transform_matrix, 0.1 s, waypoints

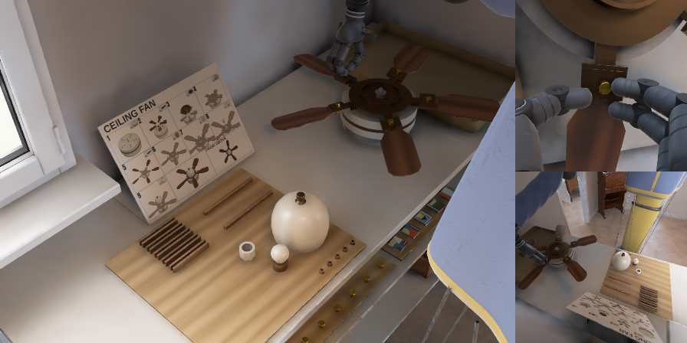R 1018 -382 931, -9 20 -98, -20 95 22, 20, tips 0 -22 159, 15 21 161, -15 20 160. Base. Camera -250 747 1996, 64 -39 -66, -55 -84 -3
matrix: -0.975 -0.204 -0.088 1.018 -0.218 0.954 0.204 -0.382 0.042 0.218 -0.975 0.931; gripper: 0.020; thumb: 0.000 -0.022 0.159; index: 0.015 0.021 0.161; middle: -0.015 0.020 0.160
base: 0.000 0.000 0.000

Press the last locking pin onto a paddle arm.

matrix: -0.975 -0.206 -0.078 1.015 -0.218 0.957 0.193 -0.378 0.035 0.205 -0.978 0.939; gripper: 0.019; thumb: 0.000 -0.022 0.158; index: 0.015 0.020 0.160
